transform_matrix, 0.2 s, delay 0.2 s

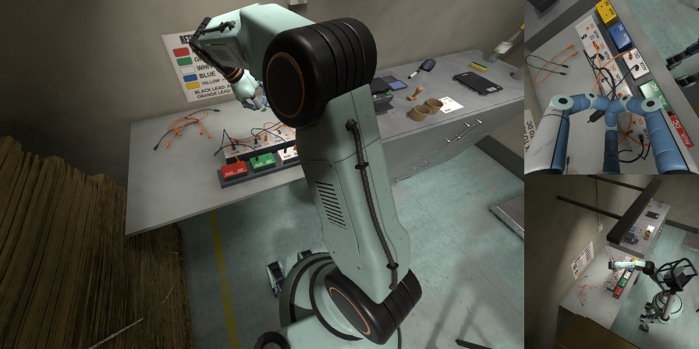R 545 18 1103, -3 -55 -84, -54 71 -45, 0, tips 0 -11 133, 1 1 132, -8 4 132. Base. Camera 39 189 1503, 51 -17 -85, -31 -95 0
matrix: -0.844 -0.536 -0.026 0.545 -0.436 0.713 -0.550 0.018 0.314 -0.452 -0.835 1.103; gripper: 0.000; thumb: 0.000 -0.011 0.133; index: 0.001 0.001 0.132; middle: -0.008 0.004 0.132
base: 0.000 0.000 0.000

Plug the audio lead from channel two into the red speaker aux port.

matrix: -0.688 -0.723 0.059 0.526 -0.570 0.488 -0.661 0.053 0.449 -0.489 -0.748 1.103; gripper: 0.009; thumb: 0.000 0.004 0.121; index: -0.019 -0.011 0.113; middle: 0.010 -0.006 0.115
